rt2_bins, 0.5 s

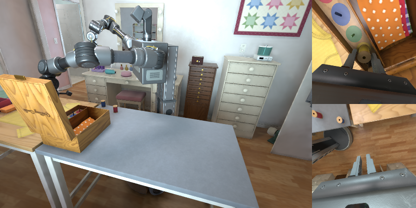R 430 -300 332, 0 1 -100, 87 -50 0, 15. L 650 256 123, 1 0 -100, -20 98 0, 43. Base. Camera 375 1159 590, -30 -85 -42, -95 32 3

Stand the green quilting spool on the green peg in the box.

0 128 128 128 128 128 128 220 128 128 141 128 129 128 149 128 128 128
